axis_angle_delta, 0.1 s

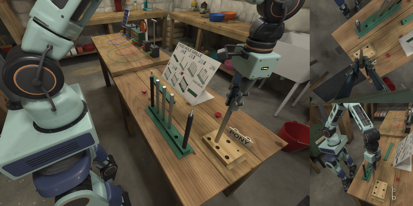R 532 -230 304, 0 0 -100, 39 92 0, 17. Base. Camera 124 -415 621, 37 66 -65, 86 -50 -1

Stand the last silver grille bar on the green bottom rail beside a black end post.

position: -1.8 5.1 -0.1; rotation: 0.61 0.79 0.00 0.5; gripper: 0.0
base: 0.0 0.0 0.0
